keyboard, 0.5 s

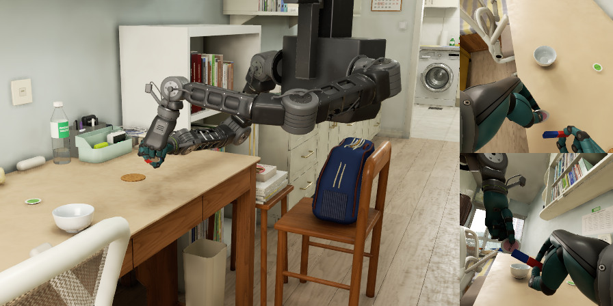R -258 450 1611, -25 53 -81, -62 -73 -29, 5, tips 17 31 107, 18 56 109, 7 45 63, -10 43 56. L -231 404 1537, -18 78 60, 30 -54 79, 0, tips 15 -39 124, 16 -54 125, 7 -45 63, -10 -43 56. Base. Camera 579, 0 25 97, 100 -1 0

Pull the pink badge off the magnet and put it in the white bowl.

R> x5 L> d9 s17 q2 B 0 0 -1.6
